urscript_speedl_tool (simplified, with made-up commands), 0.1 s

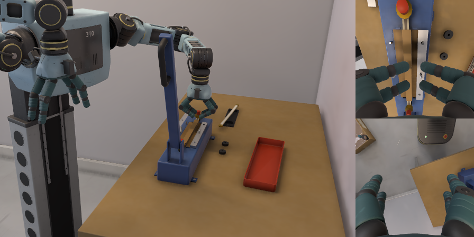R -269 335 854, 0 100 0, 57 0 82, 112, tips 19 -66 131, 19 66 131, -19 66 131, -19 -66 131. L 87 523 1269, 0 100 0, 97 0 -26, 15, tips 19 16 109, 19 -16 109, -19 -16 108, -19 16 109. Base. Camera 640, 1 38 92, 100 -3 0

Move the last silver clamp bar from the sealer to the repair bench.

right: speedl(in_tool([0.000, 0.000, 0.000, 0.00, 0.00, 0.00]), a=5)
right: rq_move(0)
right: set_thumb([0.000, 0.000, 0.000])
right: set_index([0.000, 0.000, 0.000])
right: set_middle([0.000, 0.000, 0.000])
right: set_ring([0.000, 0.000, 0.000])
left: speedl(in_tool([-0.056, 0.031, 0.076, 0.00, 0.00, 0.00]), a=5)
left: rq_move(220)
left: set_thumb([0.000, 0.000, 0.000])
left: set_index([0.000, 0.000, 0.000])
left: set_middle([0.000, 0.000, 0.000])
left: set_ring([0.000, 0.000, 0.000])
set_base([0.000, 0.000, 0.00])
